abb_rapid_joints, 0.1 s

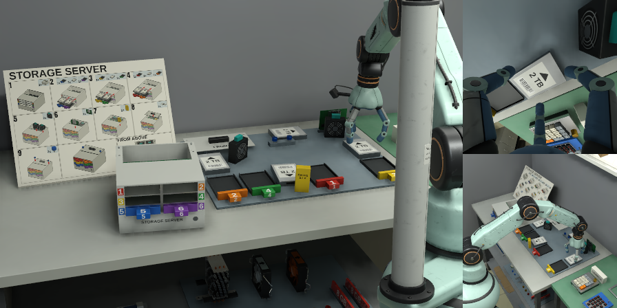R joints 31 47 72 6 57 47, 513 -312 56, -2 3 -100, 16 -99 -3, 89, tips 0 -53 146, 45 27 147, -46 26 146. Torso joints 284. Base. Camera -618 955 763, 74 -53 -43, -57 -82 2
MoveAbsJ [31.0,46.9,71.9,5.7,56.7,46.5], vmax, fine, tool0;
g_MoveTo 89.4;
Set_thumb [0.0,-52.8,146.3];
Set_index [45.4,26.7,146.7];
Set_middle [-45.6,26.4,146.3];
Set_torso [284.0];
Set_base [0.0,0.0,0.0];

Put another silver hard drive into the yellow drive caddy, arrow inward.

MoveAbsJ [30.9,46.0,74.0,5.1,53.8,44.0], vmax, fine, tool0;
g_MoveTo 89.8;
Set_thumb [0.0,-53.0,146.3];
Set_index [44.8,26.4,146.7];
Set_middle [-46.2,26.0,146.4];
Set_base [0.1,0.0,0.0];
